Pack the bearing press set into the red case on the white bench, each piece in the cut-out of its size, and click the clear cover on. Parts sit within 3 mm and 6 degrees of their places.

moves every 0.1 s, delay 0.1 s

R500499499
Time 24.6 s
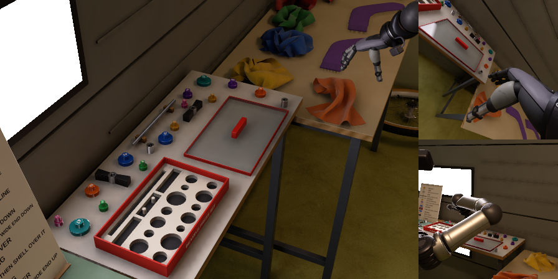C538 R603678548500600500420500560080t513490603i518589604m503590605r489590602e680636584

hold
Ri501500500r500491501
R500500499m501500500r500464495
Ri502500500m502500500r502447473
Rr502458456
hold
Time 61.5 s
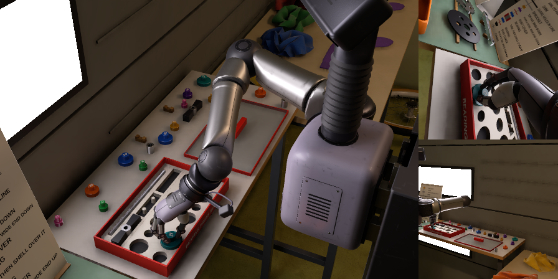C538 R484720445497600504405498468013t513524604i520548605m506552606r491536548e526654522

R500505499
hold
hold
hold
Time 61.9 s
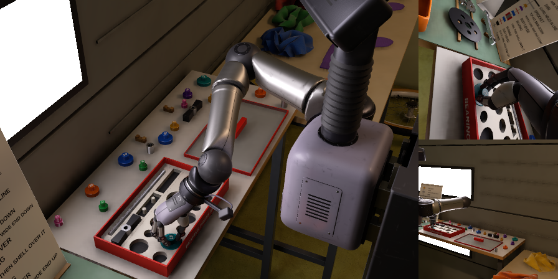C538 R484722445496600504405498468013t513524604i520548605m506551605r491536548e525656522

hold
hold
R500501499
Rt501507499i500498500m499495498
hold
hold
hold
R500500499
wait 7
Rt501507498i499498499
Rt500503499i500499499m500498499
Rt500499500i500501500m500501500
Rt500498500i500502500m500502500
Rt500497500i500503500m500503500
Rt500496500i500504500m500504500
Rt500494500i500509500m500505500r500499502
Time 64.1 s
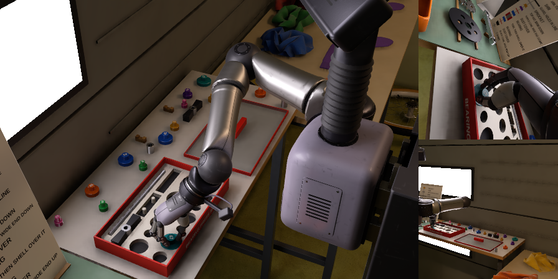C538 R484722445497600504405498468018t513522604i520551605m505554606r491536548e525656522

Rt500494500r500499504
Rr500498505
Rt500499500r500499504
R500499499t500503500r500499503
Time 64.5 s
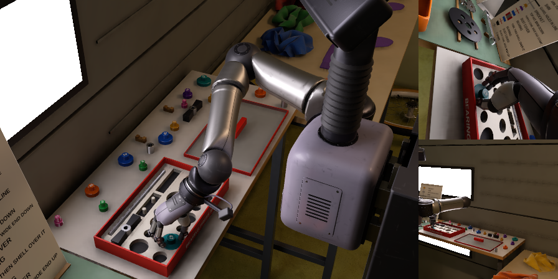C538 R484722445497600504405498468030t512516604i520559605m505558606r491534553e525656522

R500493500500501500500r500500502
R499484502500502500500t500503500
R493479514500506500500
R485479531500512500500
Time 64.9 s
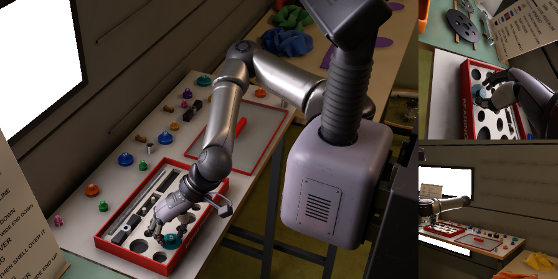C538 R484719446497600504405498470027t513520604i520559605m505559606r491534555e526655522

R478484547499516500500e526492520
R474491556499519500500e529498523
R472496559499520500500
R472498559499520500500
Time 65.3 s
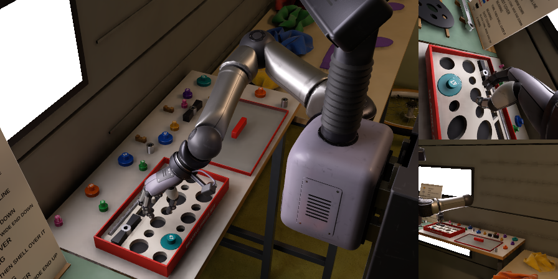C538 R476714461497600503401498488026t513520604i520559605m505559606r491534555e533651528

R471499559499520500500
R472499559499520499500e516503510
R472499560499520499500
R472500560499520499500
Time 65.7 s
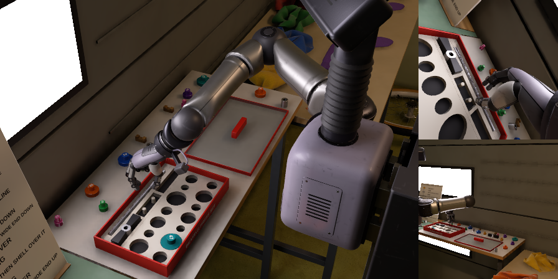C538 R467714482499600502401499512026t513520604i520559605m505559606r491534555e540651532

R472500559500520500500
R472500559500519500500
R473501557500519500500
R474503554500518500500e493508497
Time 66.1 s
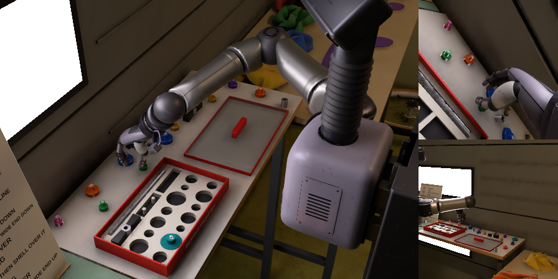C538 R457714503500600501406500534026t513520604i520559605m505559606r491534555e542652533

R479508544500516500500e493510497
R486512530500512500500e493511497
R492511517500508500500e494506497
hold
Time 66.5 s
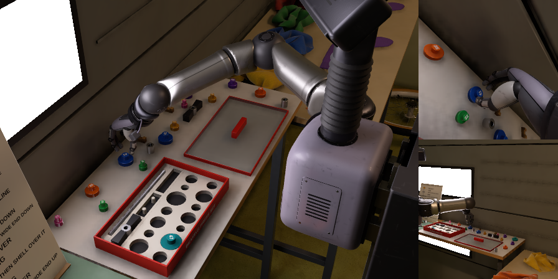C538 R451717517501600500414501550026t513520604i520559605m505559606r491534555e540655532

hold
hold
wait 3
R500498497
hold
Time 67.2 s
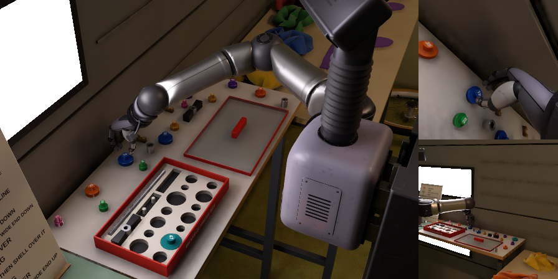C538 R450718518501600500415500552026t513520604i520559605m505559606r491534555e539655532

hold
hold
R500500499
R500506500
R500513500
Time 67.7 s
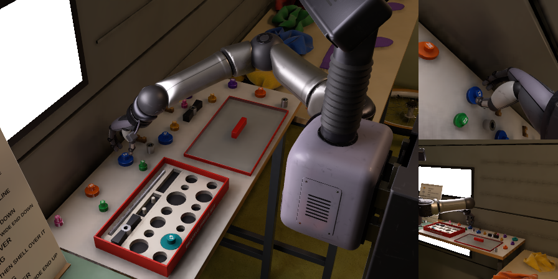C538 R450718518500600500415500552026t513520604i520559605m505559606r491534555e539655532

R500515500
R500513499
R501508499
hold
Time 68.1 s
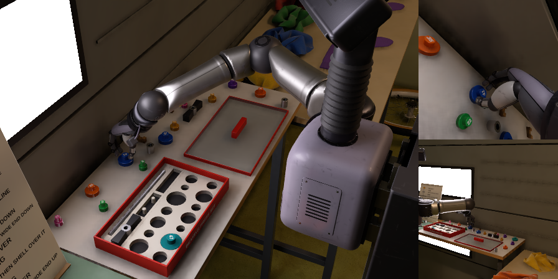C538 R450722518501600500415500552026t513520604i520559605m505559606r491534555e538657532

hold
hold
Rt500504500i500495500m500495500
hold
Rt500504500i500494500m500494500
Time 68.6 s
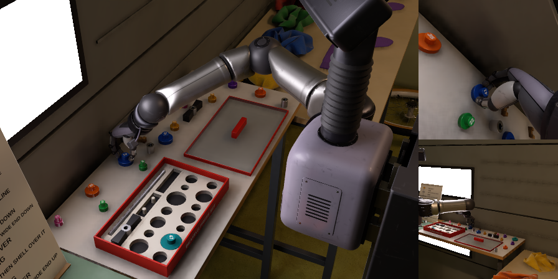C538 R450724518501600500415500552024t513521604i520558605m505558606r491534555e538657531

Rt500504500i500494500m500494500
Rt500504500i500494500m500494500
Rt500499500i499494500m500499499
Ri499494500
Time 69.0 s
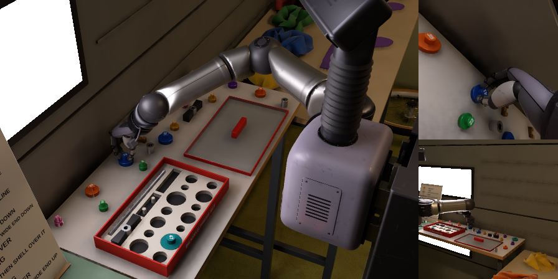C538 R450723518500600500415500552014t513524605i521551606m505551606r491534555e538657531

Rt500505499i499498499m500496499
Rt501510498i499498499m500495499r500500498
Rt501509498i500500499
R500498499i500499499r500500498
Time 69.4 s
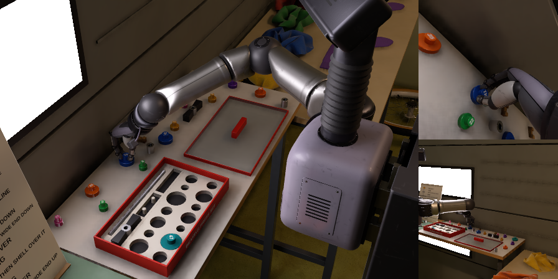C538 R450723518501600500415500552013t513524605i520548606m505550606r491534555e538657531

R500488498t500507498r500500498
R501476496500501500500r500500498
R504466483500503501500
R508463467500505500500i499497499m500495498r500501498
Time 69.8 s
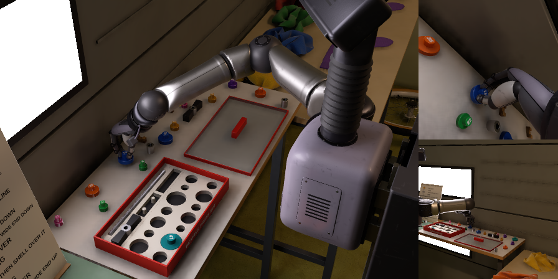C538 R450720518500600500415500553012t513525604i520549605m505551606r491534552e538656532

R511471450500507500500e490486492
R513482439500508500500e482491487
R514492434501508500500t499508498r500500499
R515497433501508500500m500494497
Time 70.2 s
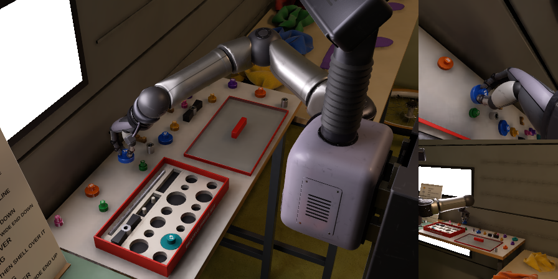C538 R453711504500600500419500559012t513525604i520549605m505551606r491535550e536651529

R515499432500508500500r500501499
R516499432500508499500r500501499
R516499432500508499500e467502466
R515500433500508500500e466503460
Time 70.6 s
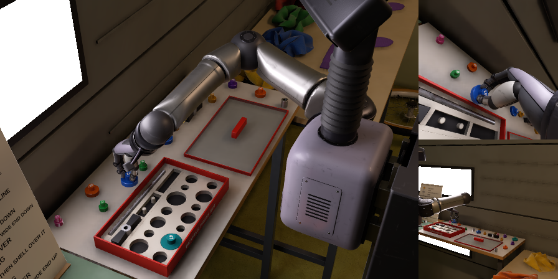C538 R458710482500600500425500566012t513525604i520549605m505550606r491536549e526649521

R515500432500508500500e467505456
R515501433500508500500
R515506437500507500500
R514512443500506500500
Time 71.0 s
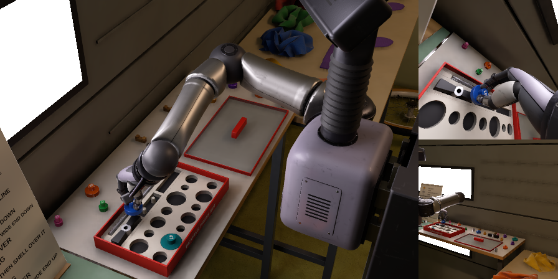C538 R463710459500600500432500573012t513525604i520549605m505550606r491536548e514650507

R510517459500505500500
R506519474500504500500
R503514488
R501507496
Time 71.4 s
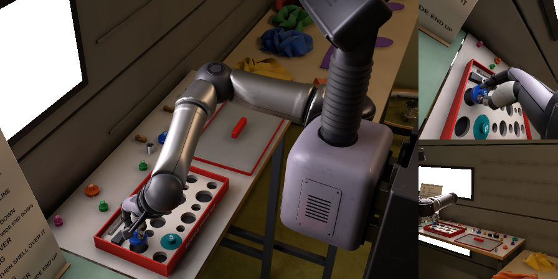C538 R466715443500600500437500578012t513525604i520549605m505550606r491536548e508654493

R501502499
hold
hold
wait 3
R501500501
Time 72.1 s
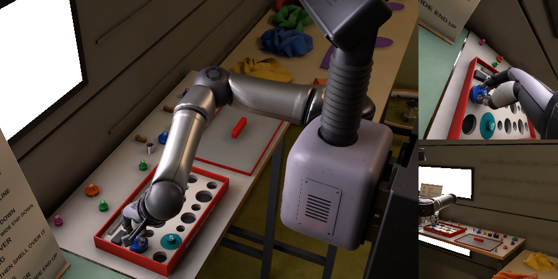C538 R466717442500600500437500578012t513525604i520549605m505550606r491536548e507655492

hold
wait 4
R500500500
R500501501
R499502501
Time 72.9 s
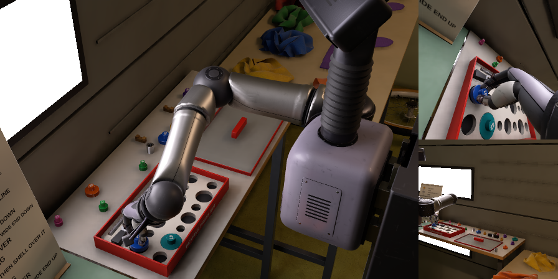C538 R467717442500600500437500578012t513525604i520549605m505550606r491536548e507655492

R500503501
R500504500
R500505500
R500506500
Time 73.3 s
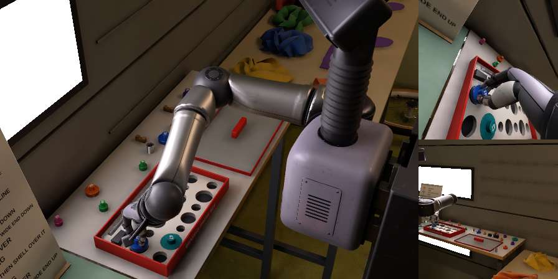C538 R466719443500600500437500578012t513525604i520549605m505550606r491536548e507655493

R500507500
R501507500
R501506500
hold
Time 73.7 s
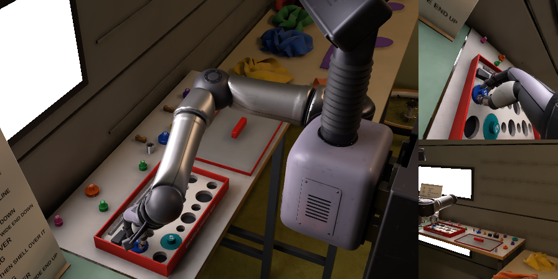C538 R466721443500600500437500578012t513525604i520549605m505550606r491536548e507657492

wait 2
Rt499504499i500499500m500497499
Rt499500500i500499500m500499500
Rt500498500i500502500m500501500
Rt500497500i500503500m500503500
Rt500496500i500504500m500504500
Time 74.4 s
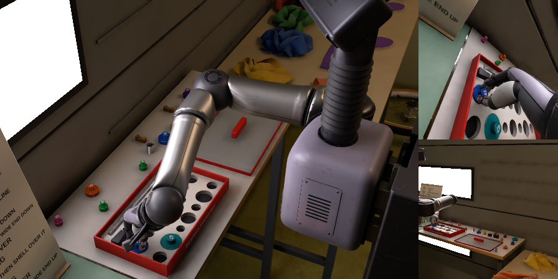C538 R466722443500600500437500578014t513523605i520549605m505551606r491536548e507657492

Rt500495500i500507500m500508500r500499502
Rt500495500i500508500m500507500r500499504
Rt500497500i500508500m500506500r500499504
Rt500501500i500506500m500504500r500499504
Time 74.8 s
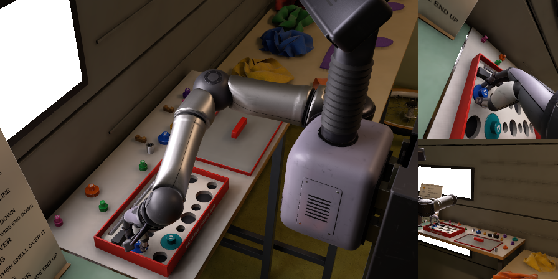C538 R466722443500600500437500578025t513519604i520555605m505557605r491535550e507657492

Rt500502500i500501500r500499503
R500494500i500498500
R499484501t500502500m500499500r500500501
R492478510500497500500m500498500
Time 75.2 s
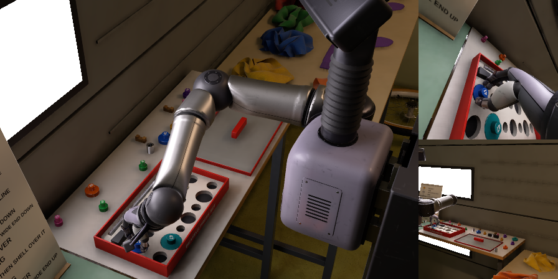C538 R466722443500600500437500578028t513519604i520559605m505561605r491534555e507657492

R482477525500494500500m500498500e509487522
R472483539500491500500e513491531
R465489548500490500500m500499500
R463495551500489500500
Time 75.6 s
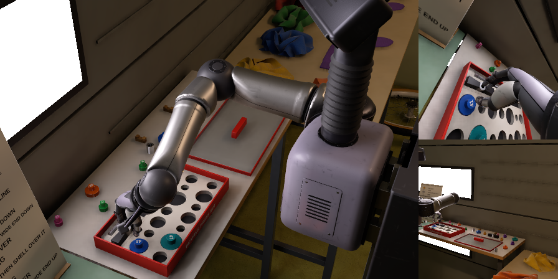C538 R461715450500600500433500574025t513521604i520558605m505559605r491534555e510653498

R462498552500489500500
R462499553500489500500
R462499553500489501500
R463500551500490501500
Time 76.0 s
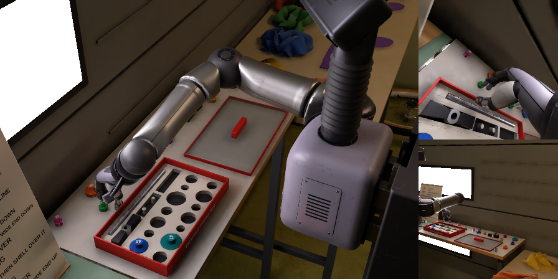C538 R448714468501600500424501565025t513520604i520558605m505558605r491534555e515652508

R465503548500490501500e507509512
R471508540500491501500e504512508
R479512529500493501500e501513504
R488512517e501509502
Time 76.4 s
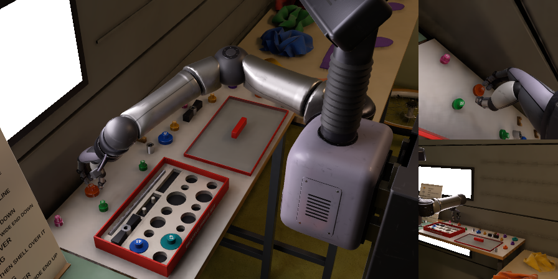C538 R436715484501600500417501556025t513520604i520558605m505558605r491534555e518654513

Re499506500
R499502501501499500500
hold
hold
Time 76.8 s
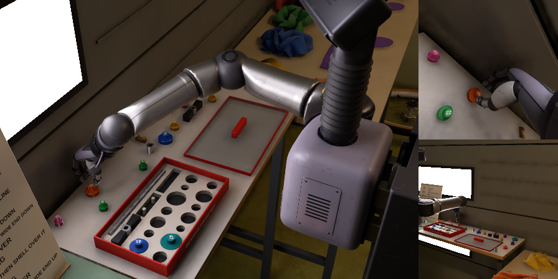C538 R433718489500600500415500553025t513520604i520558605m505558605r491534555e518656513

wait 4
R500499498
hold
hold
hold
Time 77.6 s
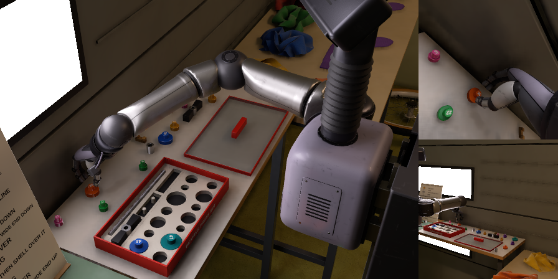C538 R433718489500600501415500552025t513520604i520558605m505558605r491534555e518656513

R501506499
R501513500t500505499i500498500m500498500
R501515500t500501500
R501513499t500504500
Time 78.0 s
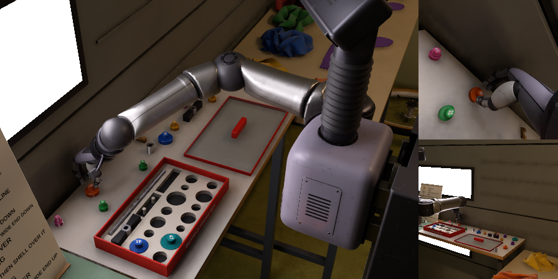C538 R433721489501600501415500552022t513523604i520557605m505557605r491534555e517657512

R500508499t500499500i500501500m500501500
Ri500501500m500500501
hold
Ri500499500
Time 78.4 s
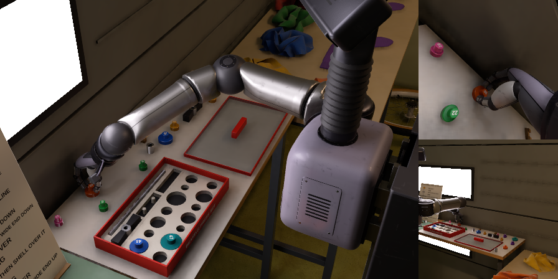C538 R433724489500600501415500552022t513522604i520557605m505557606r491534555e517659512

R501499499
Rm500500499
Rt500504500i500496500m500494499
Ri500496500
Ri500495500m500495500
Rt500503500i500495500m500495500
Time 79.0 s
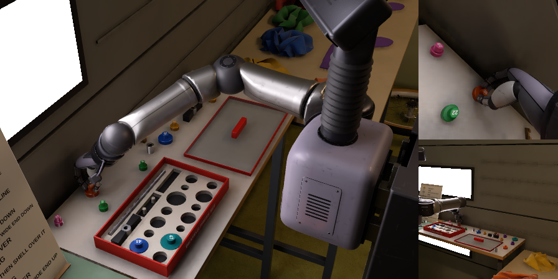C538 R433724489500600501415500552014t513525604i520553605m505552605r491534555e517659512

Rt500503500i500495500m500495500
Rt500499500i500495500m499500500
Ri500495500m500501499
Ri500495500
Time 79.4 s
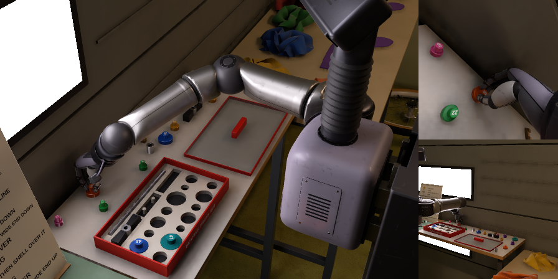C538 R433723489500600501415500552011t513525604i520547606m505550606r491534555e517659512

Rt500501500i500497500m500499500
Rt500506499i499499499m500497500r500500499
R501494499t500505499r500500498
R501483499t500505499i499499499m500497499
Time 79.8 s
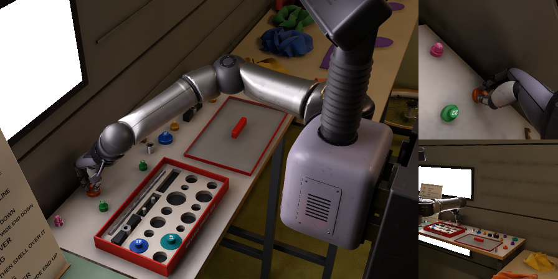C538 R433723489500600501415500552008t513526604i520545605m505549605r491534554e517659512

R507472495r500500498
R518464487500499500500i500498499m500496498r500500498
R532466478499498500500e514480515
R543475471500497500500t500505499r500501498e515485516
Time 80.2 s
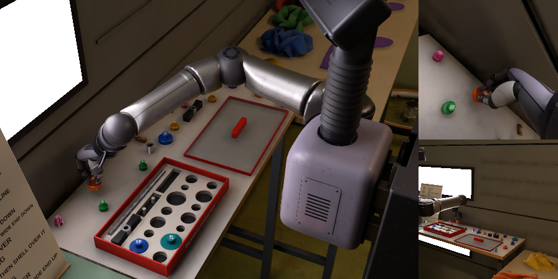C538 R436715486500600500414500552008t513526604i519544605m505549605r491534552e518654514

R551487466500497500500t500506499
R554494463500497500500t500507498r500501498
R555498462500497500500m499496498
R555500463500497499500r500501498
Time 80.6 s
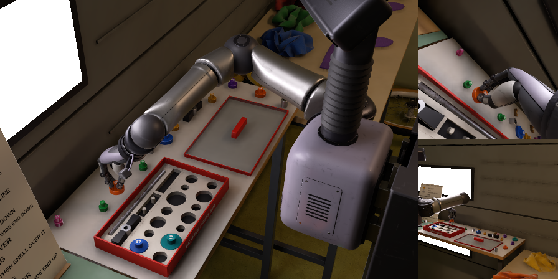C538 R453710475500600500413500549007t513527604i520544605m505549605r491535550e523650519

R554504464500497499500m500495498e501500501
R550510466e497503498
R540515472500498499500e494508496
R527519481500498499500e493510494
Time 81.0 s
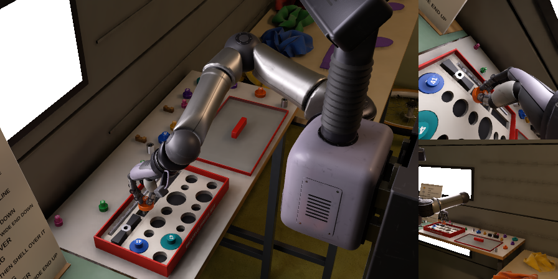C538 R470712464500600500411500546007t513527604i520544605m505549605r491536548e524648519

R515517489e495509497
R506511495e497506498
Re499502500
R501501499
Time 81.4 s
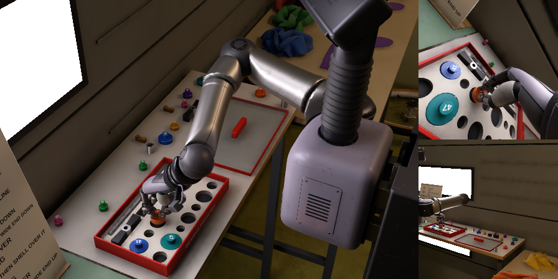C538 R475717460500600500411500545007t513527604i520544605m506549605r491536548e522651518

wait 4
R500500500
hold
hold
hold
R500500499
R499501499502500501500
Ri500499500m499494497
